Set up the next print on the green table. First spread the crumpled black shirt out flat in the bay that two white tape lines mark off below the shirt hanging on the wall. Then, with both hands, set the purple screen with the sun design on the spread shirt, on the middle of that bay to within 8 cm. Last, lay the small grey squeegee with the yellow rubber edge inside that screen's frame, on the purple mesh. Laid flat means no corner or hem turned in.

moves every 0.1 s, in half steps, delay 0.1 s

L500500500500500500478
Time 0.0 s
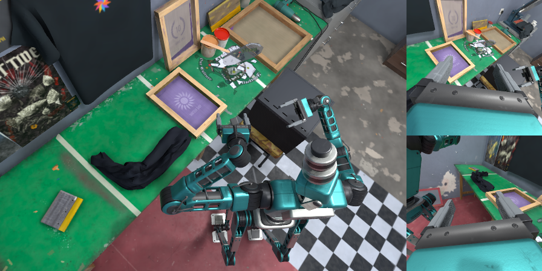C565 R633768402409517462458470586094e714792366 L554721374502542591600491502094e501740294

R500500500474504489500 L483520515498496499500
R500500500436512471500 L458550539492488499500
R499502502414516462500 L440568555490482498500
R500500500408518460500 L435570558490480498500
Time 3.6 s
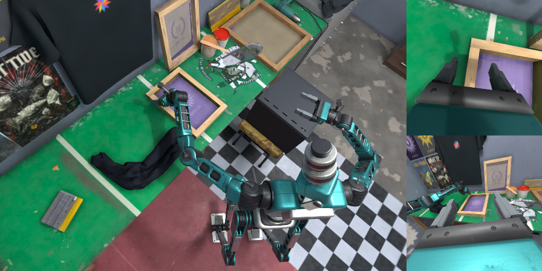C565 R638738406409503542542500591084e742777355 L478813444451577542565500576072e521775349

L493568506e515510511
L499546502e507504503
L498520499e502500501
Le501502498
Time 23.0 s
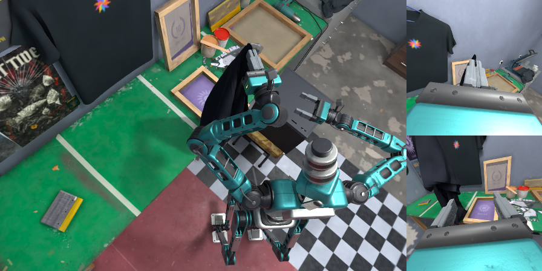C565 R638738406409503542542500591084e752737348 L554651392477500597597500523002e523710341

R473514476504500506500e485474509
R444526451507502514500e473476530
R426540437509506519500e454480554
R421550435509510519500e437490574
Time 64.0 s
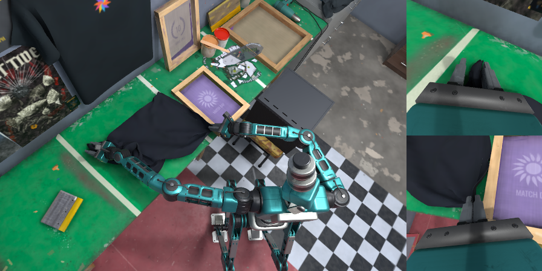C565 R549814405432567531542501591006e659776378 L395824372416544532536500593038e501787314

L508470497
L512440496
L516428493
L516428493
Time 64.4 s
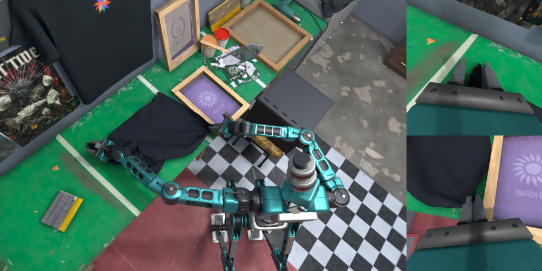C565 R549814405432567531542501591006e659776378 L397816371416544532536500593038e500784309

L515430495
L515434495
L508460497
hold
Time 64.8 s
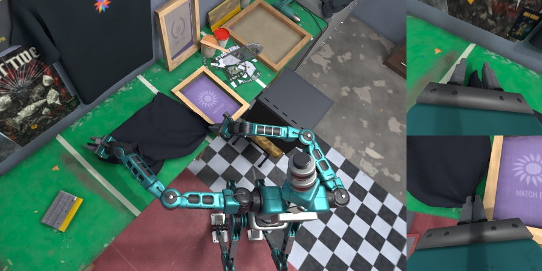C565 R549814405432567531542501591006e659776378 L400800370416544532536500593038e500779302

hold
L500500500
hold
hold
L540500476495498485506
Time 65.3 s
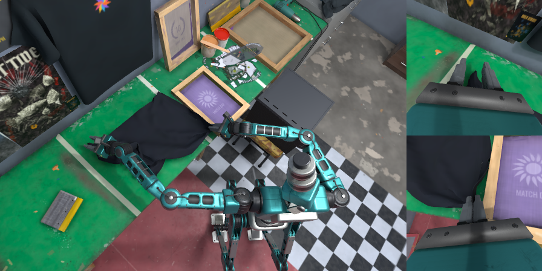C565 R549814405432567531542501591006e659776378 L400800370416544532536500593038e500779302

L581498451490496472500
L596496440489496469500
L598500445490496468500
L599500444489496465500e517482438
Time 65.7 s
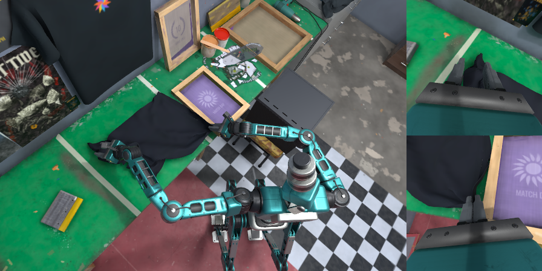C565 R549814405432567531542501591006e659776378 L417800360425561526533500594044e501773288

L599498444489498465500
L599498444490498466500
L591498447490496468500
L557498467493498480500
